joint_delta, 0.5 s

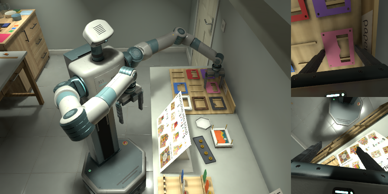R joints 112 22 -82 132 -64 88 -70, 359 -45 337, 0 0 -100, 0 100 0, 128. L joints 55 92 -81 74 99 -65 -65, 372 805 28, 0 0 -100, 71 71 0, 111. Torso joints 739. Base. Camera 1036 -586 1227, -54 52 -67, 71 71 -3

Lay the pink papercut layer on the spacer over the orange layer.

L510509515508494475502489 B500500500
